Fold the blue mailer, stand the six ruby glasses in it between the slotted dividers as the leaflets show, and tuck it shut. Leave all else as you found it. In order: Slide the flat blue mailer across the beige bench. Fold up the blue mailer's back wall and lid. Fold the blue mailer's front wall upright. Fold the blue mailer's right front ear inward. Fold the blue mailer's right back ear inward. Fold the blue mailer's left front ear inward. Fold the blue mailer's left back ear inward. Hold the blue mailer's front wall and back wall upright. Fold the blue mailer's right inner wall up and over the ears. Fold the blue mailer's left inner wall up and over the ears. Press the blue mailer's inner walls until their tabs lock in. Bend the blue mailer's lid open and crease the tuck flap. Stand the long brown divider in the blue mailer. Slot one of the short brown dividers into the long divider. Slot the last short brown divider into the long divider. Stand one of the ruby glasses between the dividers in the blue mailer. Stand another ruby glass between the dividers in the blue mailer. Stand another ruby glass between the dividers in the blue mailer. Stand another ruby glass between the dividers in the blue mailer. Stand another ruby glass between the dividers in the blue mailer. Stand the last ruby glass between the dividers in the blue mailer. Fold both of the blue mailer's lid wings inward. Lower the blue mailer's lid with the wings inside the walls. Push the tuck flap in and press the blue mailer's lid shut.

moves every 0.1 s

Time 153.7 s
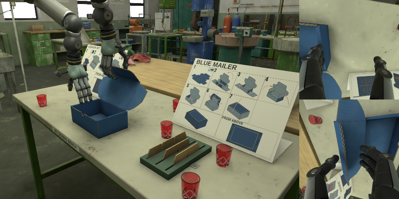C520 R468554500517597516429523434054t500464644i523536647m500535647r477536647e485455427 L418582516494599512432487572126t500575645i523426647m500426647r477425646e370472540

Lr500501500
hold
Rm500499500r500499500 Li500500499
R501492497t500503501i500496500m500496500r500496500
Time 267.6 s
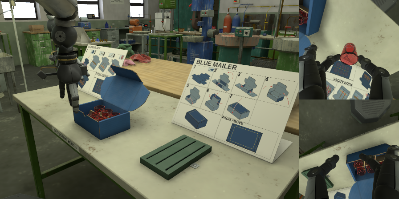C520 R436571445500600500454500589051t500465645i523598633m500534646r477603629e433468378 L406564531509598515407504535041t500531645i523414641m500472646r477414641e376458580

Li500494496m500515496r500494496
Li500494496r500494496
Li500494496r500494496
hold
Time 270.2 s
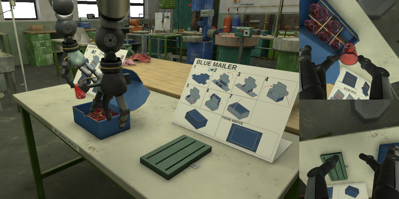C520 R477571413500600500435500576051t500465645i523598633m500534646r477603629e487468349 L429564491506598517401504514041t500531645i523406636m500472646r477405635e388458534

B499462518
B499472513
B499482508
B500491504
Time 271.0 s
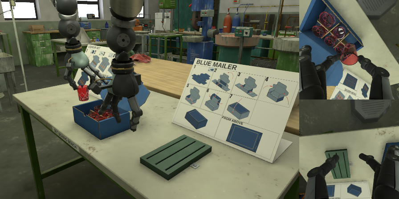C520 R484571410500600500433500574051t500465645i523598633m500534646r477603629e499468344 L433564486505598517401504510041t500531645i523406636m500472646r477405635e392458525

L500499498
hold
hold
hold
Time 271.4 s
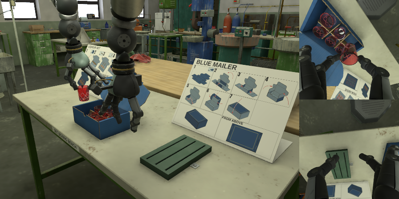C520 R485571409500600500433500574051t500465645i523598633m500534646r477603629e499468344 L434564485505598517401504510041t500531645i523406636m500472646r477405635e392458525

Li500494496r500494496
hold
Li500495496r500495496
Li500498498r500497497
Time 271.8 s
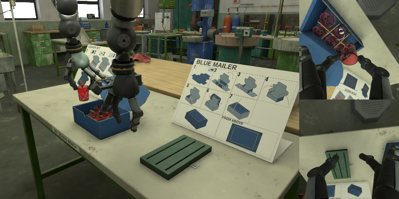C520 R485571409500600500433500574051t500465645i523598633m500534646r477603629e499468344 L433564485505598517401504510041t500531645i523401632m500472646r477400631e392458525

Li500498498
Li500498498r500497497
Li500498498
hold
hold
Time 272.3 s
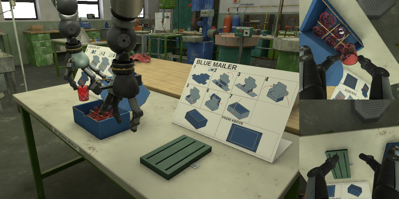C520 R485571409500600500433500574051t500465645i523598633m500534646r477603629e499468344 L433564485505598517401504510041t500531645i523403634m500472646r477397628e392458525

L500506502
L500514505500501500500
L500523506
L500530506
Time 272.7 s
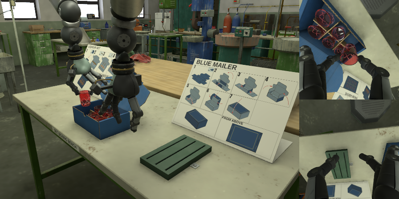C520 R485571409500600500433500574051t500465645i523598633m500534646r477603629e499468344 L434572487505599516401503511041t500531645i523403634m500472646r477397628e393462525

L499533503
L498535500e507522496
L498531500e506519496
L499527500
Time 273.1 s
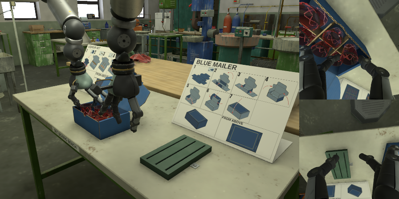C520 R485571409500600500433500574051t500465645i523598633m500534646r477603629e499469343 L434587488505598517401503511041t500531645i523403634m500472646r477397628e395472524

L499518500500501499500
L498511500
L498504500
Lt500492498i500498498
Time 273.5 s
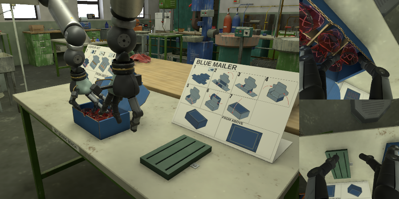C520 R485571409500600500433500574051t500465645i523598633m500534646r477603629e499469344 L434591488505598516401503512041t500530645i523403634m500472646r477397628e396476524

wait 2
Lt500506500i500498498m500496500
Lt500508500
Lt500508500i500498498m500495500
Lt500508500i500498498
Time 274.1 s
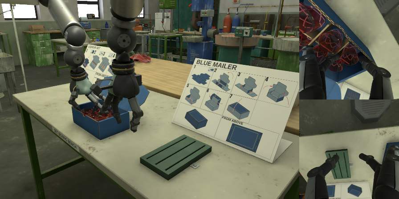C520 R485571409500600500433500574051t500465645i523598633m500534646r477603629e499469344 L434591488506598516401504512048t500535644i523406637m500468646r477397628e396476524

Li500498498m500499500
Lt500503500i500498498m500501500
Lt500499501i500498498
Lt500495501
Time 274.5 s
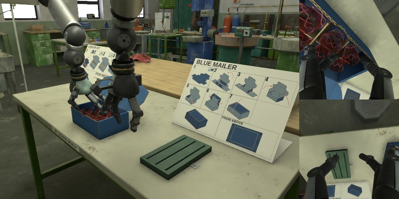C520 R485571409500600500433500574051t500465645i523598633m500534646r477603629e499469344 L434591488506598516401504512052t500537645i523409638m500468646r477397628e396476524

Lt500494501i500498498
Lt500493500
Lt500496499i500497498
Lt500499499i500497498
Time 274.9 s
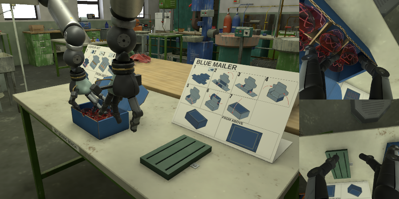C520 R485571409500600500433500574051t500465645i523598633m500534646r477603629e499469344 L434591488506598516401504512046t500532645i523410639m500468646r477397628e396476524

Lt500501499i500498498
Lt500502500i500498498
L499496499t500502500i500498498
L499485499i500495496
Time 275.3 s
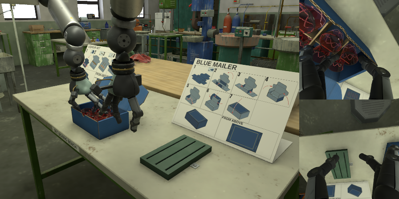C520 R485571409500600500433500574051t500465645i523598633m500534646r477603629e499469344 L434591488506598516401504512046t500533645i523408637m500468646r477397628e396476524

L499473500t500502500i500494496
L497463502i500494496
L493460505t500502500i500495496m500499500e488471508
L485465511i500498498e482472512
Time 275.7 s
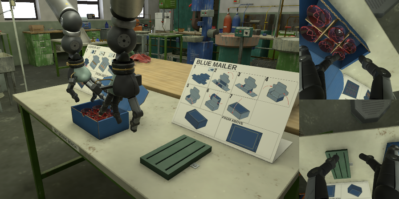C520 R485571409500600500433500574051t500465645i523598633m500534646r477603629e499468344 L433577489506598517401504512048t500534645i523401632m500468646r477397628e392466526

L481475514t500502500i500498498
L487488509i500498498
Li500498498
hold
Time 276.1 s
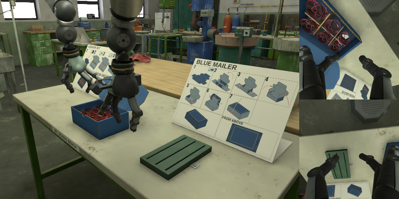C520 R484571409500600500433500574051t500465645i523598633m500534646r477603629e499468344 L428570493506598516401504512050t500535644i523402633m500468646r477397628e386461530

Li500498498
Li500498498
Li500498498
Rt500497501i500503498m500503501r500498502 Li500498498
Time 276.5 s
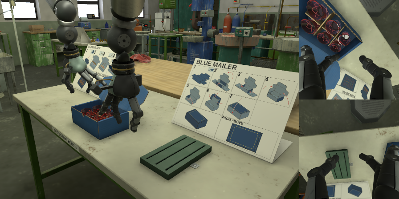C520 R485571409500600500433500574051t500465645i523598633m500534646r477603629e499468344 L428570492506598517401504512050t500536644i523405635m500468646r477397628e387461530

Rt500486503i500498501m500514503r500491507 Li500498498
Rt500473503i500488508m500524503r500480513 Li500498498
Rt500465500i500479513m500534500r500480513 Li500498498
Rt500473498i500479511m500524498r500480510 Li500498498
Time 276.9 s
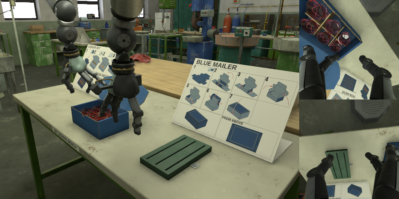C520 R485571409500600500433500574096t500443649i523589640m500556650r477586641e499468344 L428570492506598517401504512050t500536644i523408638m500468646r477397628e387461530

Rm500516497 Li500498498
Rt500490497m500508498 Li500498498
Rt500493498 Li500498498
Rt500496499r500499501 Li500497498
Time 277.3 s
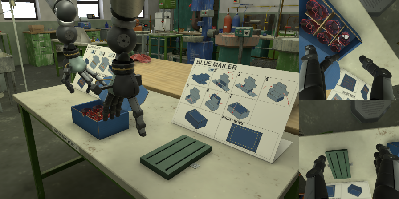C520 R485571409500600500433500574126t500426646i523575646m500573647r477574646e499468344 L428570492506598517401504512050t500536644i523411640m500468646r477397628e387461530

Lt500504502i500498499m500496501r500502502
Lt500513504i500502501m500486503r500510508
Lt500528503i500510505m500471502r500520514
Lt500534500i500514507m500469500r500523515
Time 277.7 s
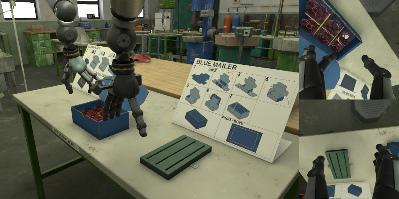C520 R485571409500600500433500574126t500424645i523574646m500574647r477574647e499468344 L428570492506598517401504512074t500547648i523414641m500454649r477405635e387461530

Li500509504m500472497r500519511
Lt500517496i500508503r500513506
Lt500508497
Lt500505498
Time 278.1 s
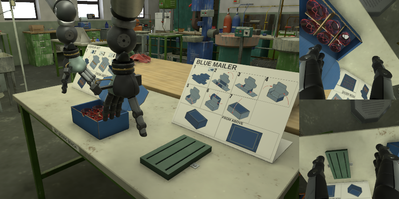C520 R485571409500600500433500574126t500424645i523574646m500574647r477574647e499468344 L428570492506598517401504512126t500572646i523425646m500427647r477425646e387461530

R499499500t500501500i500498501m500499500r500499500 Lt500502499m500501500r500502501
R502496506501505502500t500504500i500495501m500496500r500496500 Lt500497499i500505500m500504500r500505500
R506492516502511506500t500508500i500491501m500492500r500493500 L498499501t500493500i500508500m500508500r500508500
R511487526504518510500t500510500i500489500m500490500r500490500 L496495510496498498500t500490500i500510500m500510500r500510500
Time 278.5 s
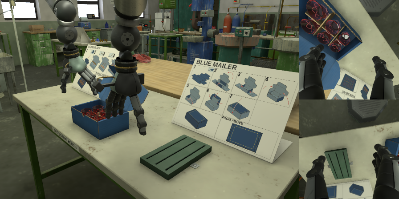C520 R486569412496600502439496579124t500428646i523569647m500570647r477570647e499468345 L428570493506598517401504512122t500571645i523431647m500431647r477431647e386461530

R514484533505523513500t500510499i500490499m500490499r500490499 L493490524491496496500t500489500i500510500m500510500r500510500
R515481538505526515500t500509499i500490499m500490499r500489499 L489485539486495494500t500491500i500510500m500510500r500511500e431492534
R514482537505526515500t500507500i500490500m500490500r500490500 L486481548482494492500t500493500i500511500m500511500r500511500e416494531
R515482536506526514500t500506500i500490500m500489500r500489500 L485478553480493490500t500494500i500511500m500511500r500511500e407501525
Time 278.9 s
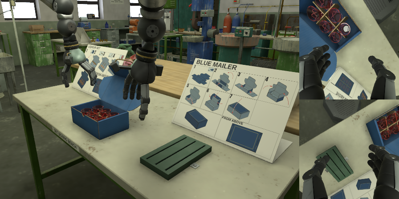C520 R493562428478597514474481595100t500439645i523556647m500557646r477556646e500467348 L425564507513599498401513503098t500560646i523443647m500444647r477444647e359458543

R515482535506526514500t500506500i500489500m500489500r500489500 L485478554480492490500t500494500i500511500m500510500r500511500
R519487538506525514500t500507499i500495500m500495500r500495500 L487480556480492490500t500493499i500504500m500504500r500505500
R522495541505523513500t500508499i500496500m500496500r500496500 L492485556480493491500t500492499i500504500m500504500r500504500
R526507543504518510500t500509499i500498500e508507532 L504499553484494493500t500492499i500503500r500502500
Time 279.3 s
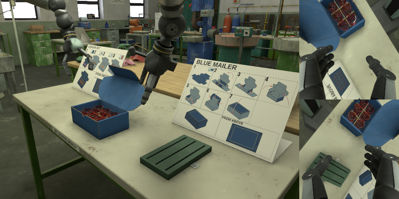C520 R500557445467589531515472595084t500446645i523548647m500548647r477548647e502468354 L420556530529591471405526486083t500553645i523452647m500452647r477452647e328463546

R528520541502510505500t500501500i500497500m500496500r500496500e509507542 L520516545490496495500t500498500i500504500m500504500r500505500
R527529539501504502500t500508501i500492500m500492500r500492500e508510549 L532528534t500502500i500501500m500501500r500501500
R524532537t500501500i500499500m500499500r500499500 L538532525t500499500i500501500
R515528537 L539529514t500496500i500502500m500501500r500501500
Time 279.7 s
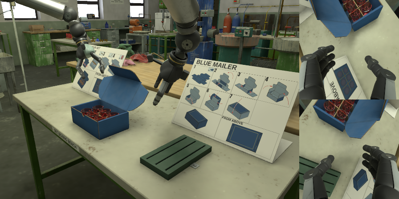C520 R512568464465587536526473593073t500452645i523542647m500542647r477542647e505473374 L433566546534586463406528480078t500551645i523454647m500455647r477455647e342470547

R503523538t500501500i500503500 L539524503t500487500i500506500m500506500r500505500
R493516537t500501500m500502500r500502500 L538518493t500498500i500499500m500499500r500499500e545514491
R486509532 L534512485t500500499i500498500m500498500r500498500e537510491
R481504528 L529506480t500503500r500497500e529508492
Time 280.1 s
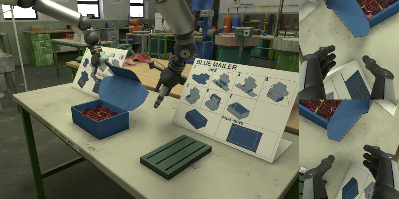C520 R510576480465587536526472592075t500452645i523545647m500545647r477545647e504478391 L450574545534587463406528480072t500545645i523456647m500456647r477456647e360476544

R479502523 L524501477e522505493
R478496516 L516496476
R479491505 L506492478
R481488497 L498488481
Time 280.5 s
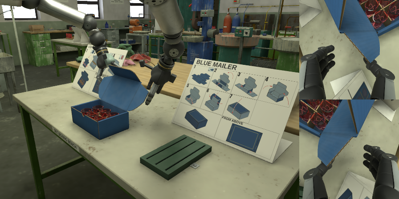C520 R502575487466587536526472592075t500452645i523545647m500545647r477545647e503479394 L457574536534587464406529480075t500547645i523455647m500454647r477455647e364476543

R484487491 L491486485
R485487490 L488486486499500500500
R486487491 L489487486
R486488494 L492489487
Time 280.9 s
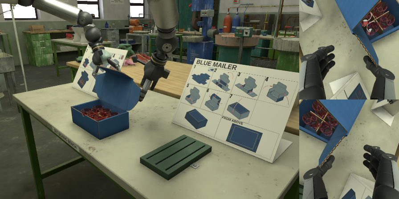C520 R496571484466587536526472592075t500452645i523545647m500545647r477545647e504477388 L454569530534587464406529480075t500547645i523455647m500454647r477455647e358474545

R488491496 L494491489
R492495497 L496494492
R496497498500500500500t500501500
hold
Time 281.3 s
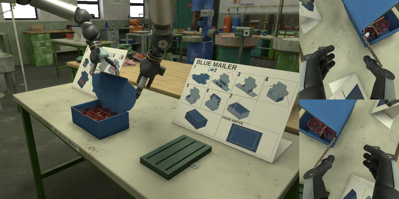C520 R492568482466587536526471592075t500452645i523545647m500545647r477545647e505476385 L452566526534587464406528480075t500547645i523455647m500454647r477455647e356473545

R499499499t500501499
hold
L499499499
hold
R498500499 L500499498
Rt500499500
